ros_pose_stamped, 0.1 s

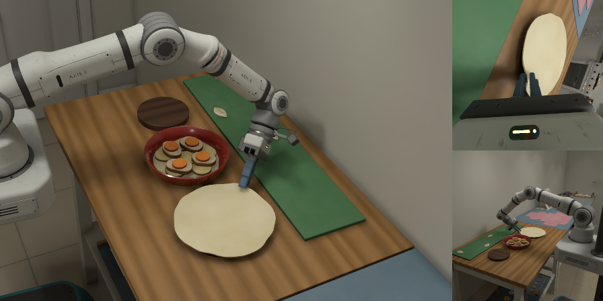R 632 -134 39, -51 -50 -70, -51 -49 71, 8. Base. Camera 77 -1245 1125, 32 72 -62, 93 -37 5
pose: {position: {x: 0.6322, y: -0.1339, z: 0.0391}, orientation: {x: 0.849, y: -0.361, z: -0.149, w: 0.356}}
gripper: {position: 0.0082}
base: {forward: 0.0000, left: 0.0000, turn_left: 0.000}

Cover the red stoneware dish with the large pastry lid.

pose: {position: {x: 0.6322, y: -0.1338, z: 0.0385}, orientation: {x: 0.849, y: -0.361, z: -0.149, w: 0.356}}
gripper: {position: 0.0052}
